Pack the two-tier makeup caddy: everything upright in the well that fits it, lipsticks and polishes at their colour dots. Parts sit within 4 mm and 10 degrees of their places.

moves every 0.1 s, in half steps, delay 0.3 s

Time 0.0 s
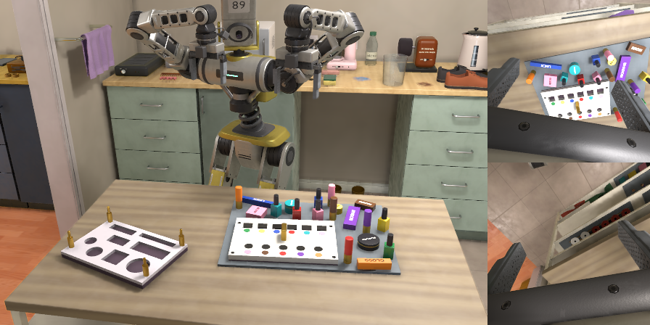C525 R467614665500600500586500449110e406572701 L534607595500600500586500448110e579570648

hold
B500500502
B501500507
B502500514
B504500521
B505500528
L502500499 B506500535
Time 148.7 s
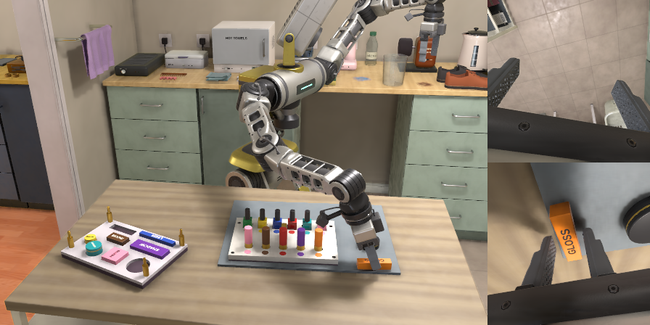C525 R573680494535594498505500600020e514633555 L664607699500600500562500579110e616571750

R500484500
R498464501
R492438502500502500500
R484418503500506500500
R465414510500506500500
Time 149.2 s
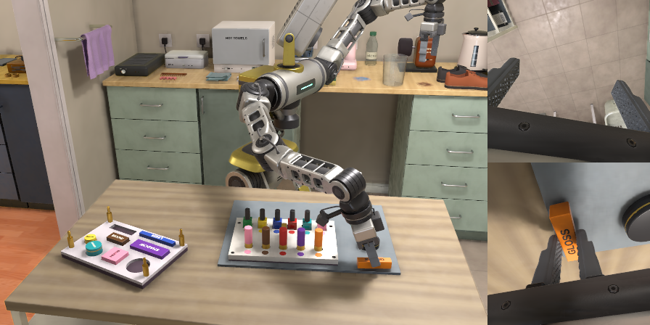C525 R573679494535594499505500600019e514633555 L664607699500600500562500579110e616571750

R443422516500506500500
R424446521500508500500
R407472524500508500500
R400492528502508499500
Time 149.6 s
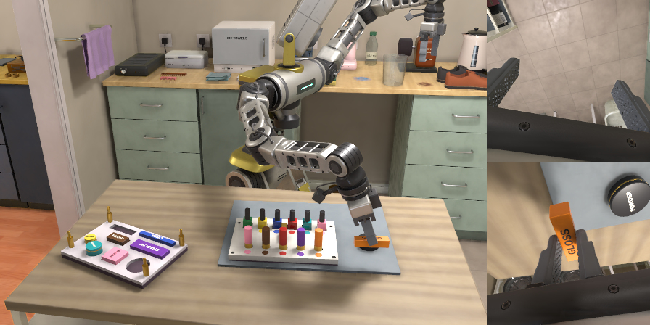C525 R568663495535594497508500600019e508628554 L664607699500600500562500579110e616571750

R398502529502508499500
R400506528502506499500
R398506529502506499500
R398506527500508500500
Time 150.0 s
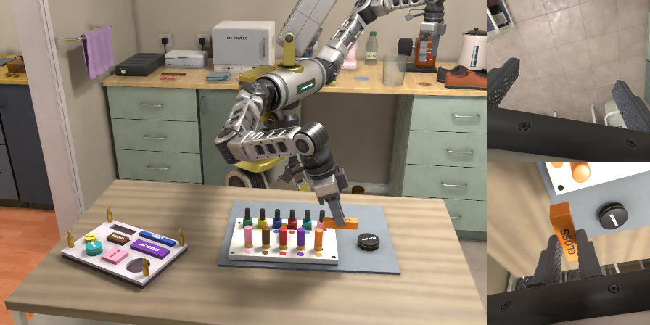C525 R549655500535594495514500599019e487627555 L664607699500600500562500579110e616571750

R398506527500508500500
R398504529502508499500e425440560
R398504529502508499500
R398506527500508500500
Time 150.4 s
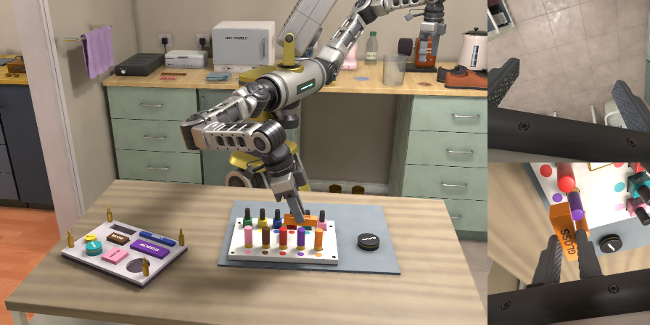C525 R527656506535593492520500598019e463620565 L664607699500600500562500579110e616571750

R398506527501508502500
R398504527501508502500
R398504529500506500500e464482559
R398506529500506500500
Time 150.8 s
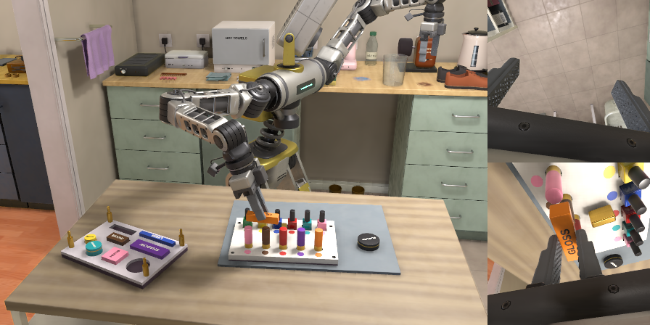C525 R504657512535593491526500597019e448607579 L664607699500600500562500579110e616571750

R399506526501508502500
R399504526501508502500
R398506529500508500500
R398506529500508500500e481506544
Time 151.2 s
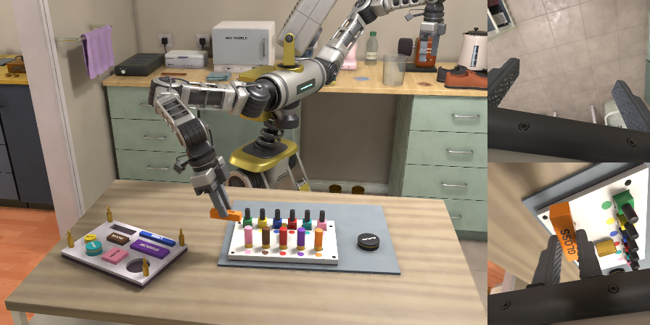C525 R482658518534593489531500595019e440602593 L664607699500600500562500579110e616571750

R398504529501508502500e484510536
R398504527501508502500
R399506526500508500500
R399506526500508500500
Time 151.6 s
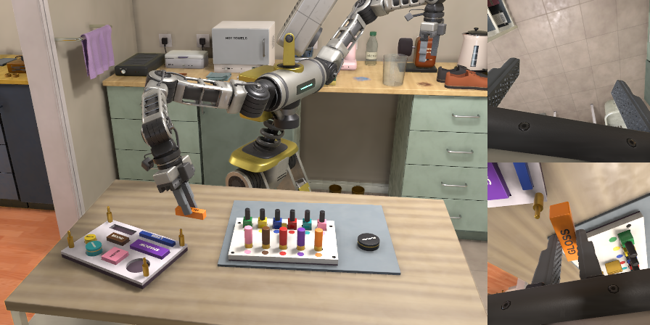C525 R459660524533593486537500593019e435601603 L664607699500600500562500579110e616571750

R398508529500508500500
R400518528501508502500e493524503
R407530524501508502500
R429546518500506500500
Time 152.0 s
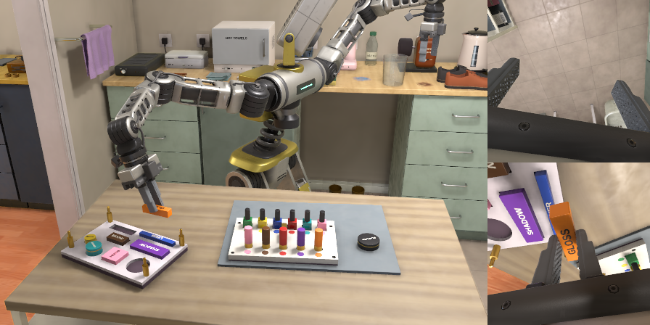C525 R437661530532593485543500590019e433603609 L664607699500600500562500579110e616571750

R451556513500506500500
R472548507
R490534503501502502500
R498518501
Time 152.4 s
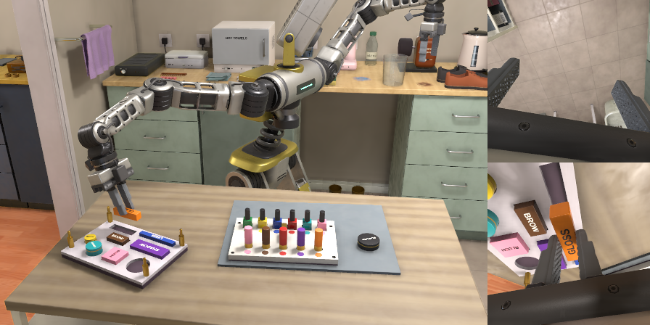C525 R417667536532593483548500588019e432609609 L664607699500600500562500579110e616571750

hold
hold
hold
R502500499
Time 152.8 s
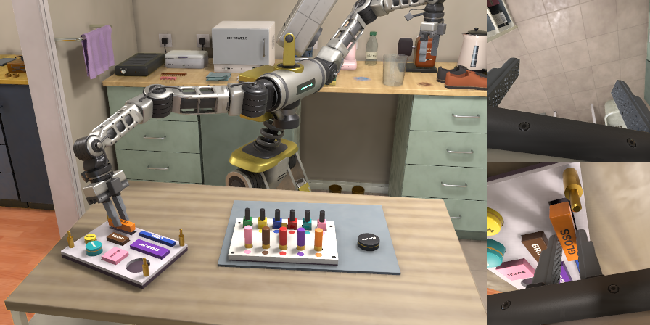C525 R413675537531594483550500587019e432613608 L664607699500600500562500579110e616571750

R502504499
R500506500
R500508500
R500508500
R502508499
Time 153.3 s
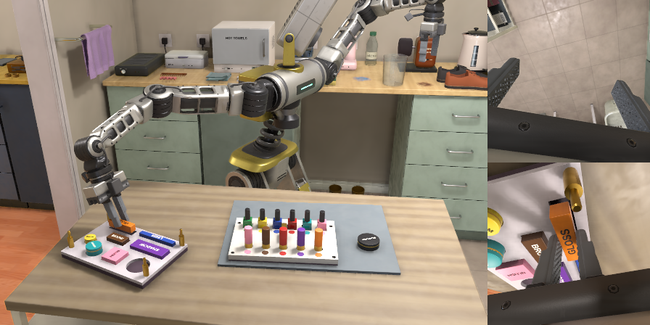C525 R413676537531594483550500587019e432613608 L664607699500600500562500579110e616571750

R500506500
R500508500
hold
R500502500
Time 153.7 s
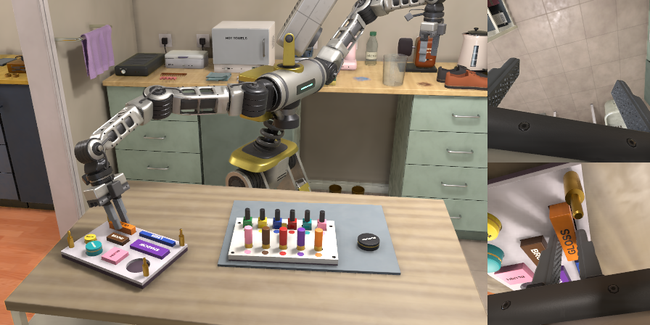C525 R414677536531594483550500587019e432614608 L664607699500600500562500579110e616571750

hold
hold
R500500500500500500508
hold
hold
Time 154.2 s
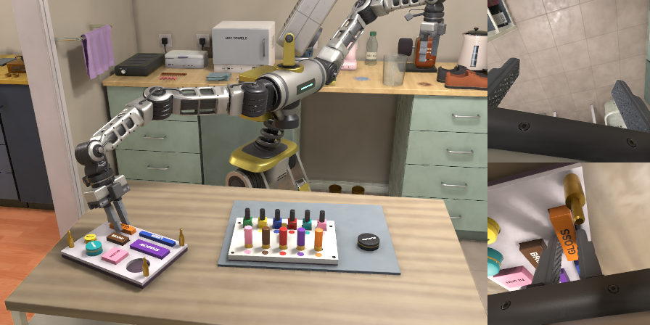C525 R414678536531594483550500587019e432614608 L664607699500600500562500579110e616571750

hold
R500492500
R500476500
R513456500501496502500
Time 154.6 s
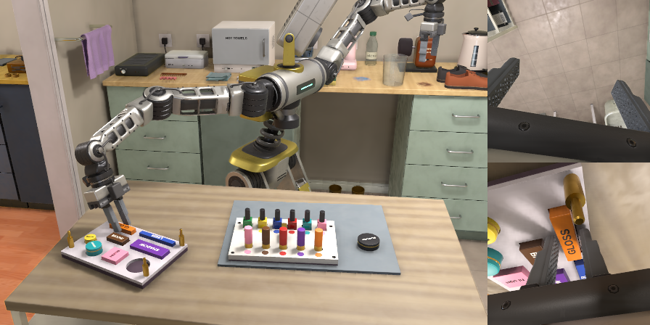C525 R414678536531594483550500587027e432614608 L664607699500600500562500579110e616571750

R537438498502488504500
R564440494503480505540e503462512
R589458491503474507540e503470507
R601476489503470507532
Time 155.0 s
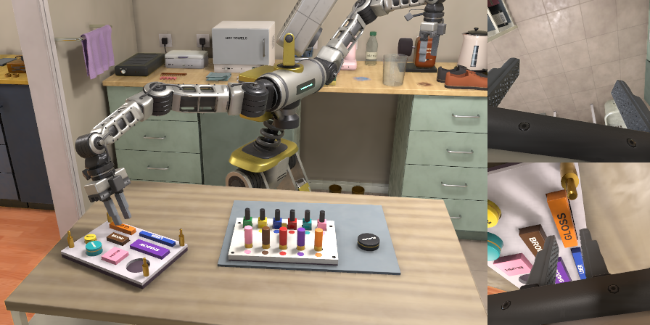C525 R416671536530594484548500588027e432611609 L664607699500600500562500579110e616571750

R606488489503468507500
R606494489502468508500
R606496489502468508500
R606496489502466508500e513492467
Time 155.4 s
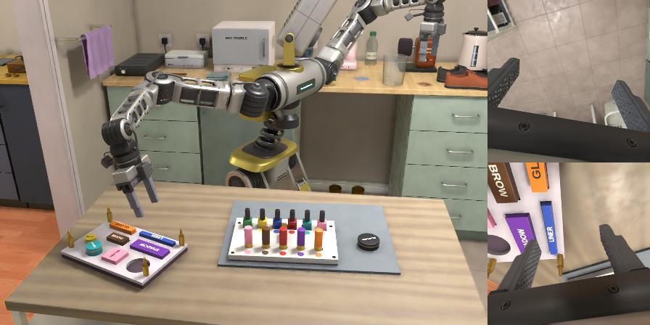C525 R435663535527596492529500596071e433603610 L664607699500600500562500579110e616570750

R605496488500466509500e514498460
R605494488500468509500e518500454
R605494488500468509500e522502448
R605496488500468509500e526506443
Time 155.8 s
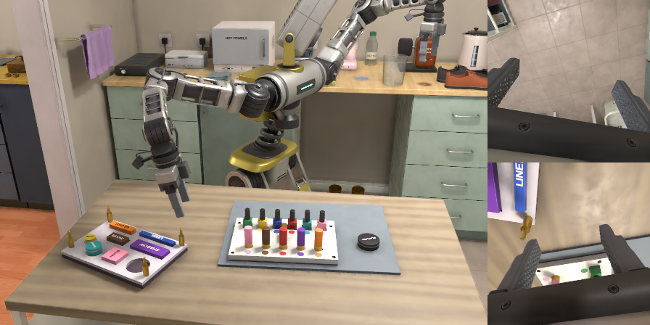C525 R459662532521598499503500600071e435599604 L664607699500600500562500579110e616571750

R607496487497468508500e529514440
R607496487497468508500e533524435
R604494486497468508500e540534430
R604496486497468508500
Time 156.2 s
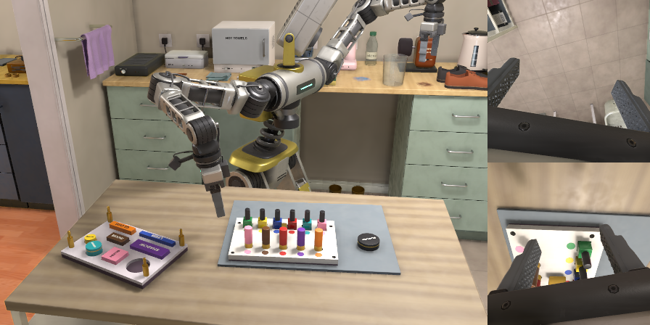C525 R482661530513599503479500598071e440600593 L664607699500600500562500579110e616571750

R606496485495468509500
R606496485495468509500
R604494486495468507500
R606494485495468507500
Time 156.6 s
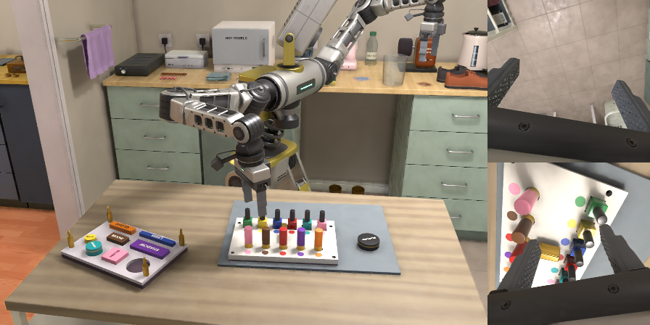C525 R505660527506600503455500589071e449607578 L664607699500600500562500579110e616571750

R608496484495468507500
R609496486494466505500e608536457
R607496487492466506500e598504469
R606494485492468506500e597488476
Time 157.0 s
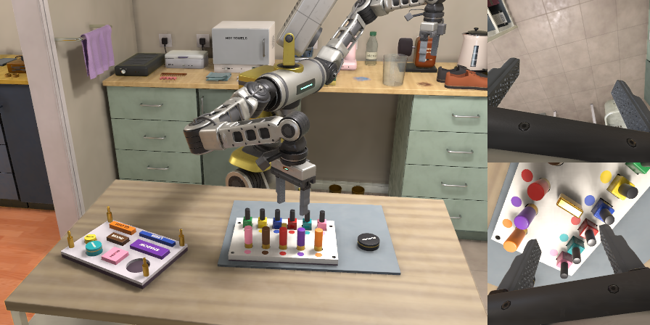C525 R529658523499600500435500576071e468624562 L664607699500600500562500579110e616571750

R609498486491468504500e595474481
R606510485491466504500e591480490
R599530484491468504500e581494499
R580554486490470503500e565512502
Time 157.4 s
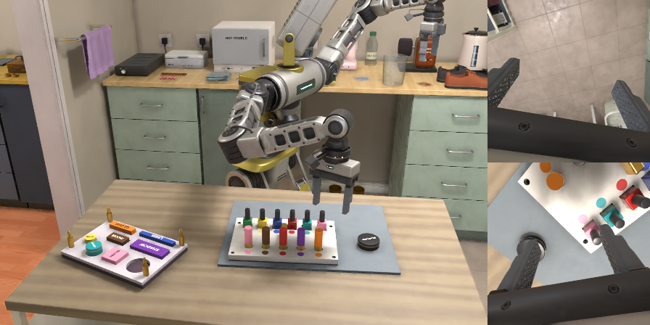C525 R552657520495600494418499557071e492627554 L664607699500600500562500579110e616571750

R551572491492472502500
R526570494494478501500
R510552497496486500500
R503530501
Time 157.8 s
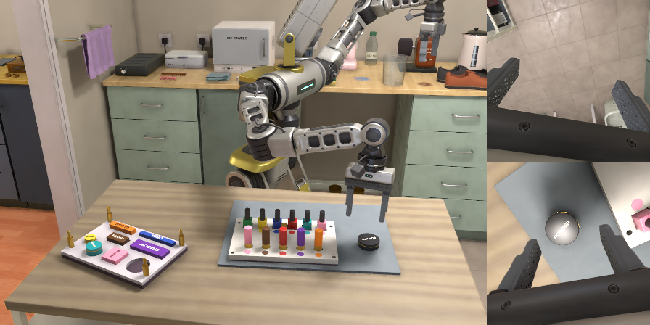C525 R572665517494599486407499536071e510625554 L664607699500600500562500579110e616571750

R500514500
hold
hold
hold
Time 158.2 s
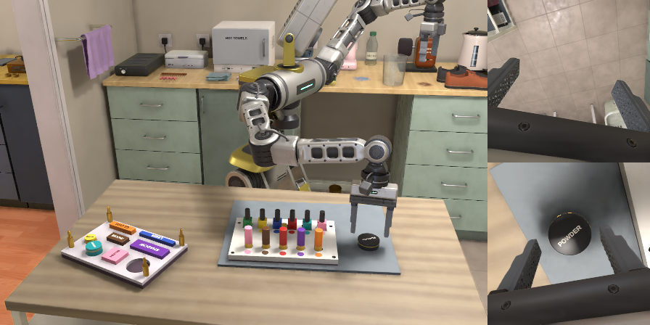C525 R574675517495598483404500527071e511630554 L664607699500600500562500579110e616571750

R498514501
R498528501
R497526499
R499516498
R500506500
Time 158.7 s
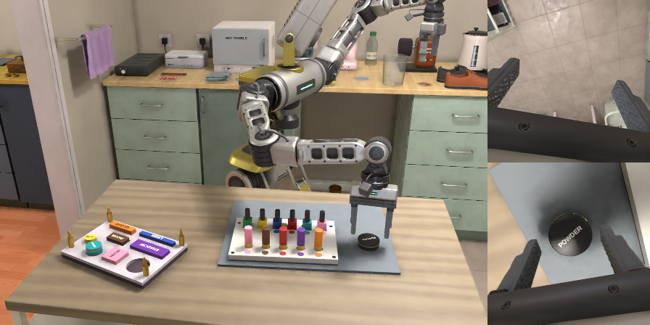C525 R574676517495598483404500528071e511631554 L664607699500600500562500579110e616571750

R501502502500498500500
R501500502500498500481
hold
hold
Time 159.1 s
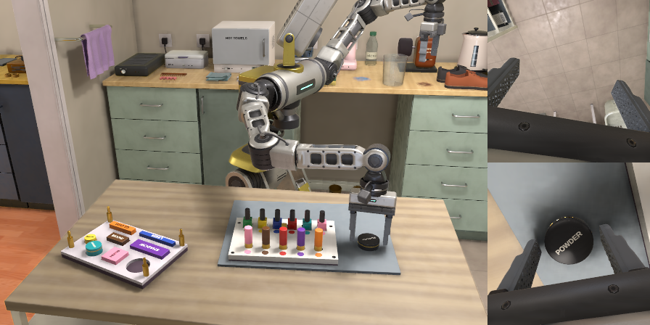C525 R574680517495598483404500528071e511632555 L664607699500600500562500579110e616571750

hold
R500498500
R499484498
R497464499
R488438499
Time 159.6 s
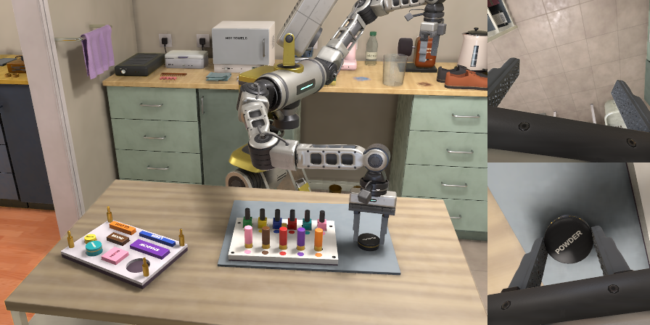C525 R574680517495598483404500527053e511632555 L664607699500600500562500579110e616571750

R476418496
R452418492
R427434491
R407458487
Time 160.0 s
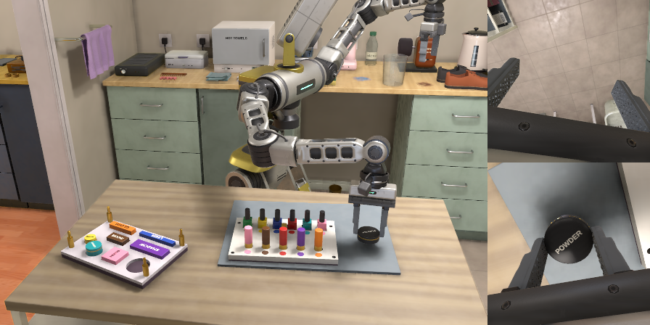C525 R573673517495598483404500527053e510629554 L664607699500600500562500579110e616571750

R398480487
R396496486
R395500484
R395500484
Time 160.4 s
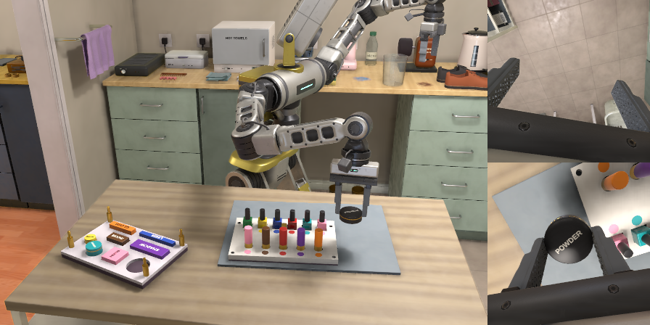C525 R558658515496598483404500527053e498624553 L664607699500600500562500579110e616571750

R394500486
R394500486
R395500484
R395500484
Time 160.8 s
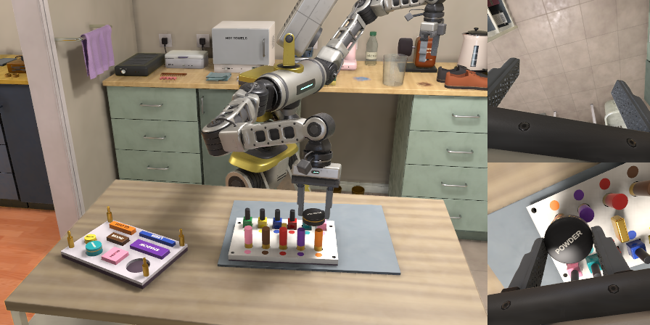C525 R535658511495598483404500527053e478622557 L664607699500600500562500579110e616571750

R393500485
R394500486
R394500486
R395500484
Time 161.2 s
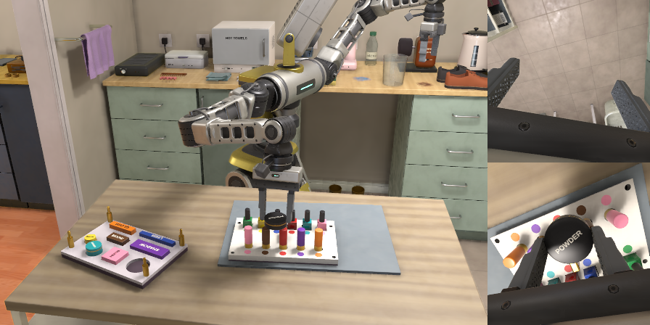C525 R511658508496598483404500527053e463619565 L664607699500600500562500579110e616571750

R395500484
R395500484e474496525
R393498485
R393498485
